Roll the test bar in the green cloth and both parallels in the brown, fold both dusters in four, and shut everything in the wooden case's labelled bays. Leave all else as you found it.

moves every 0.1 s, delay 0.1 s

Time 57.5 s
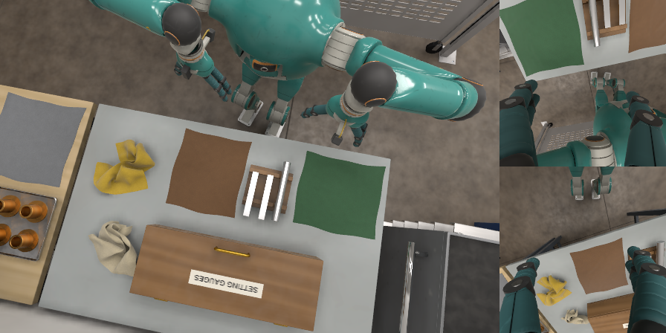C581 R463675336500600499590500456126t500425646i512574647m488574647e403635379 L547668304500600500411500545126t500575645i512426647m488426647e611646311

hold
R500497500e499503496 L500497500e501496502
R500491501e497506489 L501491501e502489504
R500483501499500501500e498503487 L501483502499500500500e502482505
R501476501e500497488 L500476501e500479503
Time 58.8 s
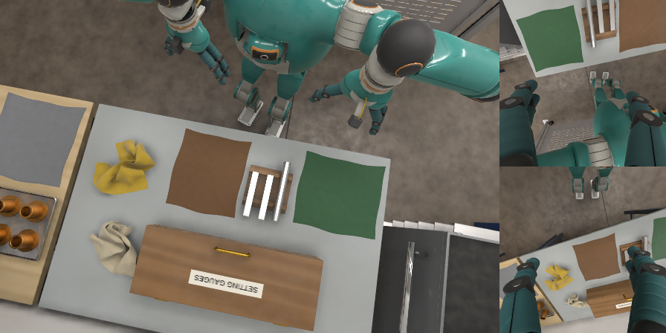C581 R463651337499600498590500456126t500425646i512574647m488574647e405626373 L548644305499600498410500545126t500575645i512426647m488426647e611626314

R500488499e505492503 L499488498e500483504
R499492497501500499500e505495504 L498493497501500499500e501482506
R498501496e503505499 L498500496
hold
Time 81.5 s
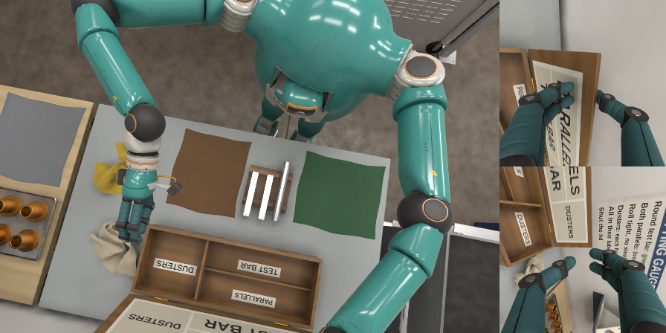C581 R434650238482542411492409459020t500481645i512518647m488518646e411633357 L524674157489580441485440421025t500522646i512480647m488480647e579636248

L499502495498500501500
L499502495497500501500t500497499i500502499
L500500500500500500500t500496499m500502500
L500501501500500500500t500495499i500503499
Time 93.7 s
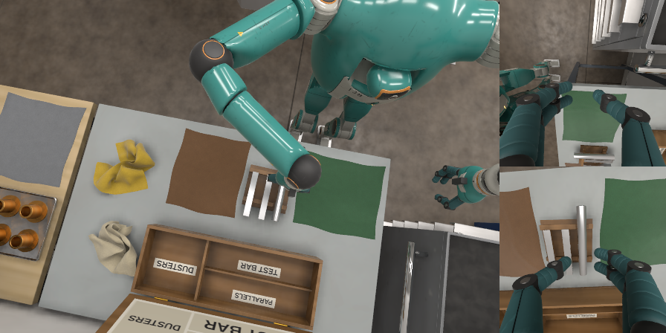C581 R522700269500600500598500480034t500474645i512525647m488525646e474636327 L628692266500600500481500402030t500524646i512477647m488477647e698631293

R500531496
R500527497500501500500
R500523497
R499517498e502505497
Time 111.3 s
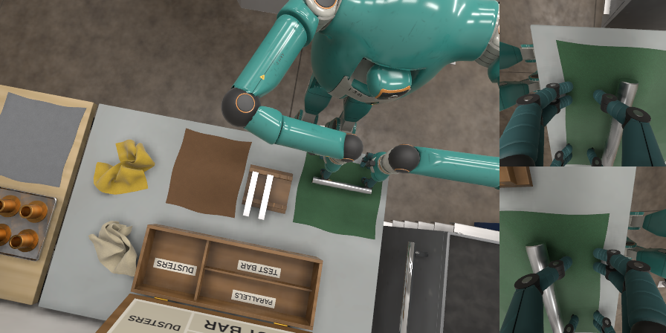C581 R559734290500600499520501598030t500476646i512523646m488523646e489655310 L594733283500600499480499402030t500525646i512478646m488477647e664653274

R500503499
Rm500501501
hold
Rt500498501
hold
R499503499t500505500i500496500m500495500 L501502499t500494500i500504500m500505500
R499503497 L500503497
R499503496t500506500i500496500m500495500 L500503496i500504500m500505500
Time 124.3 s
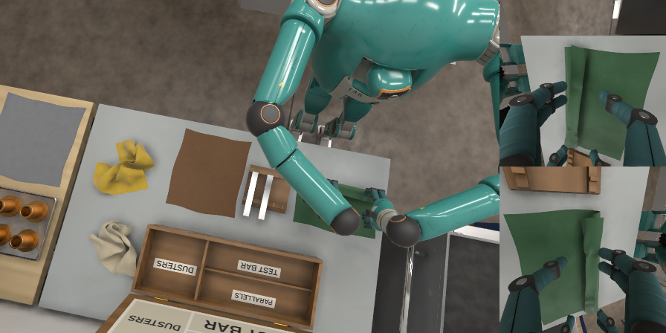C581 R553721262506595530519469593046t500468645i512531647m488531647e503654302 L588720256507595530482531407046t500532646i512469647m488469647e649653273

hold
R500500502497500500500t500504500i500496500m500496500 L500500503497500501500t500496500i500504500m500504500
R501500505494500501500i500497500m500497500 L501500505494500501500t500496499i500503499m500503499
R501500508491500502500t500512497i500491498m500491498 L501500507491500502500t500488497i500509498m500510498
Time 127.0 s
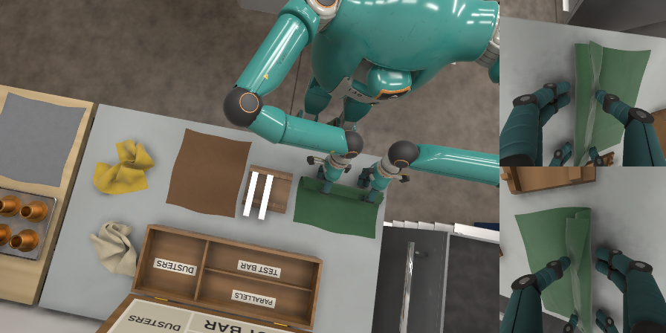C581 R556731273493594466518534592036t500473645i512526647m488527647e491651309 L590730267493594467482466408037t500527645i512474646m488474646e662649274

R500501498i500495500m500495500 L499501498499500500500t500496500
Rt500504500i500495500m500495500 L499501498t500496500i500505500m500505500
Rt500504500i500495500m500495500 L500500499t500496500i500505500m500505500
Rt500504500i500495500m500495500 Lt500496500i500505500m500505500
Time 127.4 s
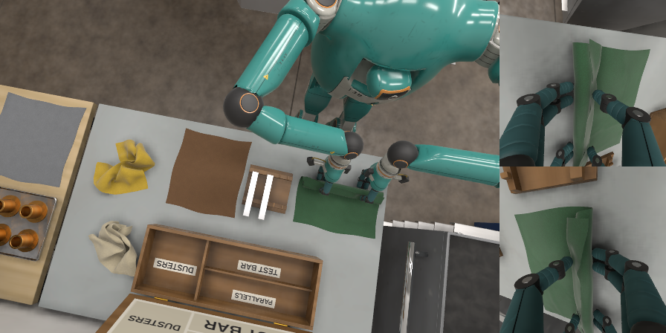C581 R556731273493594467518534592027t500477645i512521647m488521647e491651309 L590731267493594466482465408027t500523645i512479646m488479646e662649274

Rt500504501i500495500m500495500 Lt500496500i500505500m500505500
Rt500504500i500494500m500495500 Lt500495500i500505500m500505500
Rt500506500m500494500 Lt500499500i500506500m500505500
Rt500504499i500496499m500497499 Li500503499m500506499
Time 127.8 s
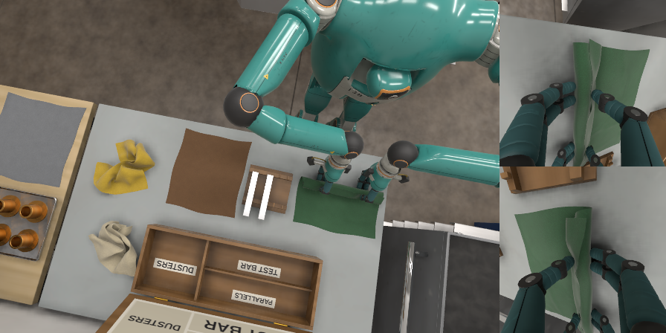C581 R556731273493594467518534592022t500479646i512518648m488518647e491651309 L590730267493594466482465408022t500521646i512482647m488482647e662649274

Rt500508498i500493498m500494498 Li500501499m500507499
Rt500512496i500490497m500491497 Lm500507499
Ri500491497 Lt500495498i500503499m500503499
Rt500509497i500493497m500493498 Lt500492498i500505499m500505498
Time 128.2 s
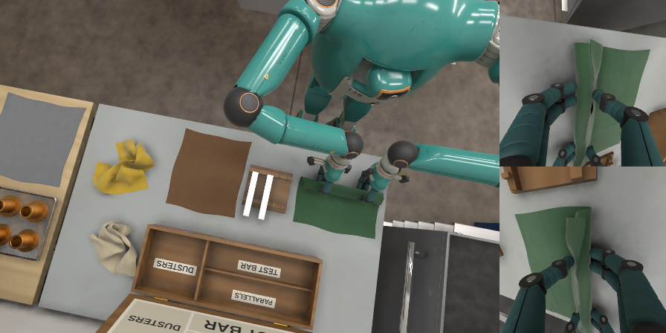C581 R556731273493594466518534592022t500479647i512518648m488517647e491651309 L590731267493594466482465408022t500523647i512484647m488484648e662649274

Lt500491497i500506498m500506497
Li500505499m500506498
hold
hold
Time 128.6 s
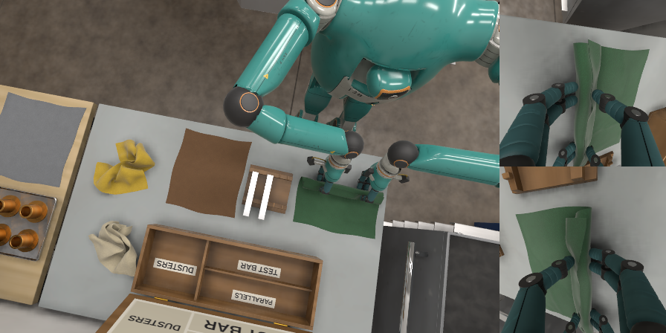C581 R556731273493594466518534592021t500479646i512517647m488517647e491651309 L590730267493594466482465408020t500522646i512485646m488485647e662649274

hold
hold
hold
hold
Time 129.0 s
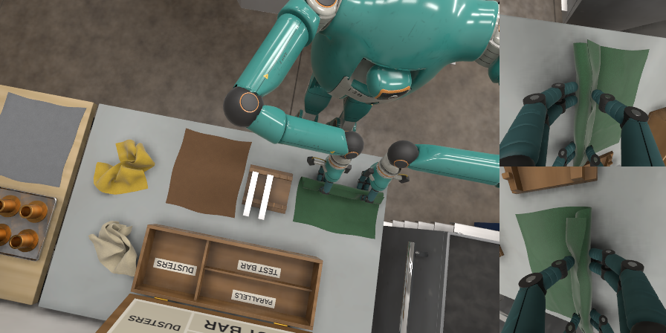C581 R556731273493594466518534592021t500479646i512517647m488517647e491651309 L590730267493594466482465408020t500522646i512485647m488485647e662649274

hold
hold
hold
hold
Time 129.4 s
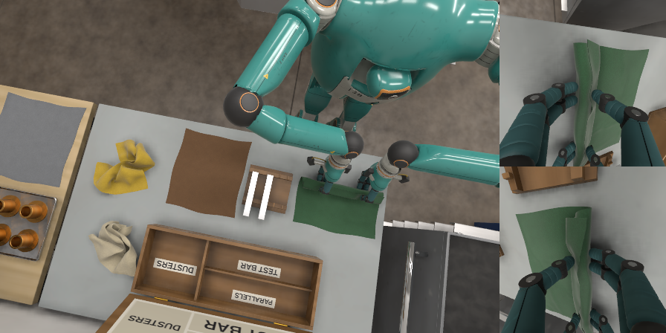C581 R556731273493594466518534592020t500479646i512517647m488517647e491651309 L590730267493594466482465408020t500522646i512485647m488485647e662649274

hold
hold
hold
hold
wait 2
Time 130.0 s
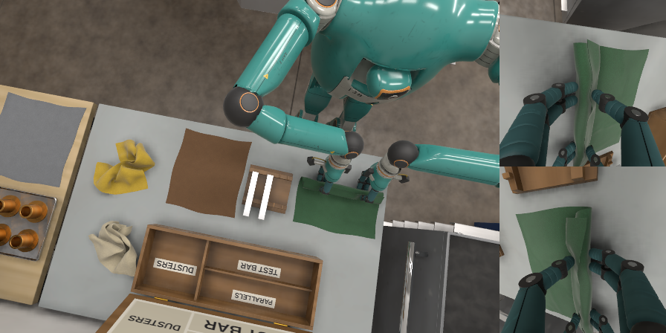C581 R556731273493594466518534592020t500479646i512517647m488517647e491651309 L590730267493594466482465408020t500522646i512485647m488485647e662649274

hold
hold
hold
hold
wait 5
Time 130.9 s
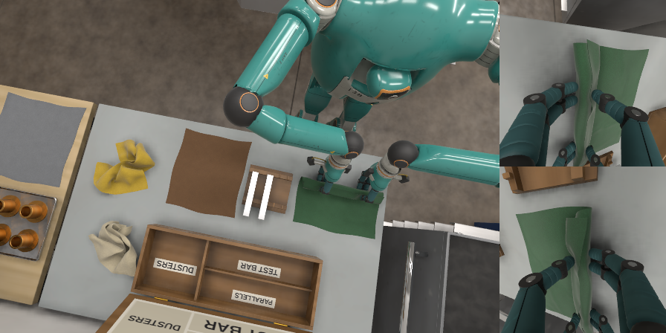C581 R556731273493594466518534592020t500479646i512517647m488516647e491651309 L590730267493594466482465408020t500522646i512485647m488485647e662649274

hold
hold
hold
hold
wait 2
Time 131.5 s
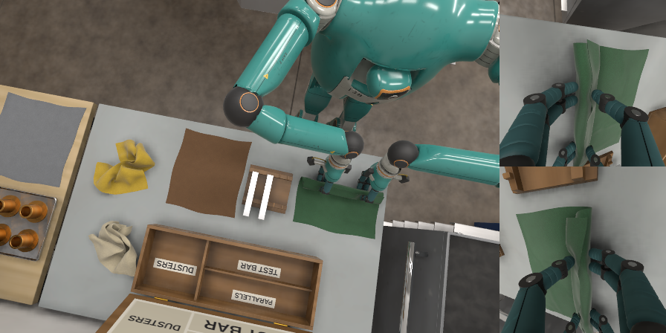C581 R556731273493594466518534592020t500480646i512517647m488516647e491651309 L590730267493594466482465408020t500522646i512485647m488485647e662649274

hold
hold
hold
hold
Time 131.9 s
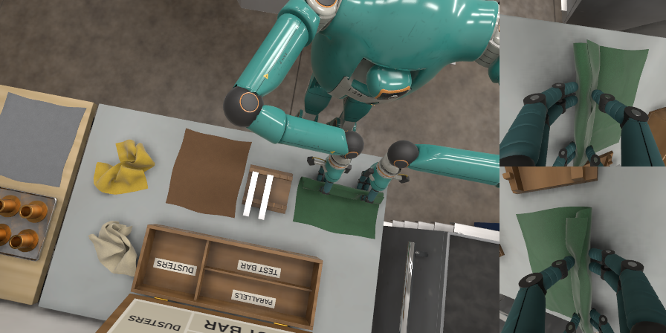C581 R556731273493594466518534592020t500480646i512516647m488516647e491651309 L590730267493594466482465408019t500522646i512485647m488485647e662649274

hold
hold
L501502500501500499500
R499503500
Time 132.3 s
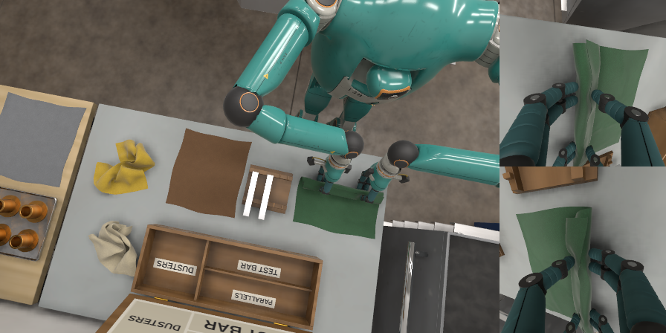C581 R556731273493594466518534592020t500480646i512516647m488516647e491651309 L590730267493594466482465408019t500522646i512486646m488486647e662649274

R499503499503500500500 L501503498503500499500
R499503498506500500500e502496499 L501502497506500499500
R499503497509500499500 L500502497509500498500
R498503496512500498500 L500503496511500497500
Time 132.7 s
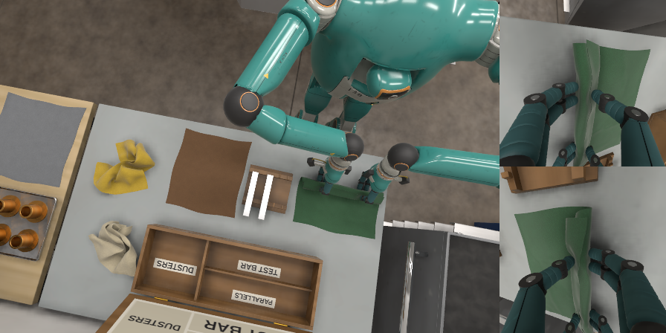C581 R556731272494595470518531593020t500480646i512516647m488516647e491650309 L590730266494595470481469407019t500521646i512486646m488486647e662648274

R498503496513500498500 L500503495513500497500
R498503496514500498500 L500503495514500497500
R498503495515500497500 L500503495514500497500
R498504495515500497500 L500504495514500497500
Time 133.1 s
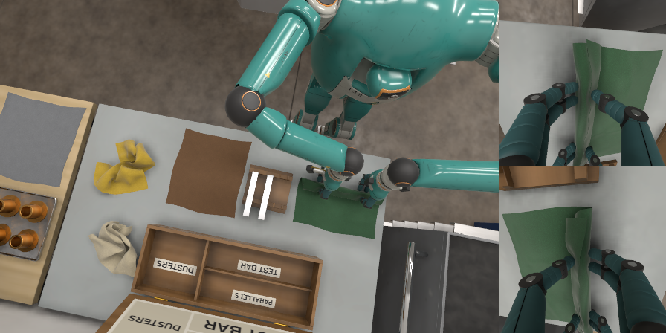C581 R555731271496599484519516597019t500480646i512516647m488516647e492650308 L589730265497599485480484403019t500521645i512486647m488486647e661649274

R498504496514500498500 L500504495514500497500e491506499
R498504496514500498500 L500505494514500497500e490507499
R499504495514500497500 L500505494514500497500
R499504496514500497500 L501505495514500497500
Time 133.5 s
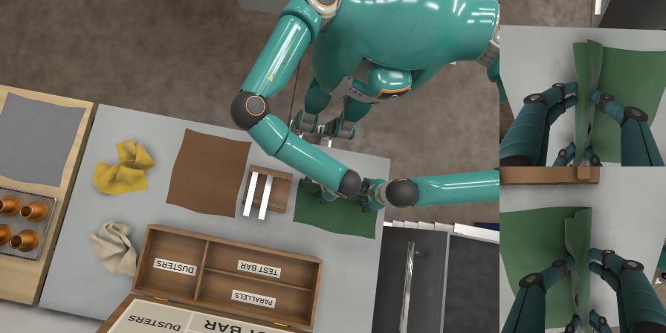C581 R555730270501600508519492598019t500480646i512517647m488516647e495652307 L589729264502600508480508402018t500521645i512485647m488485647e658651273

R499504496513500498500 L501506496513500497500
R499505496513500498500 L501506496512500497500
R499505497510500498500 L501506497510500497500
R499504498508500499500 L501506498508500498500
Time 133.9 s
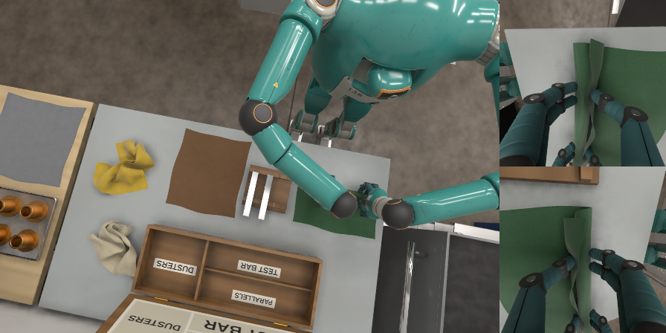C581 R555731268505596527519473594019t500481646i512517647m488517647e500657304 L589729262505596527481527406018t500520645i512485647m488485647e653655273

R499504499 L501506499
hold
hold
hold
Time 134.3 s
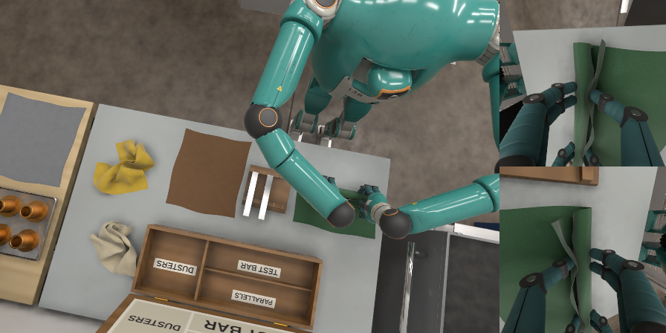C581 R555731268506594533519466592019t500481646i512517647m488517647e502658303 L589729262506594533481534408018t500520645i512484647m488484647e650657273

hold
hold
hold
hold
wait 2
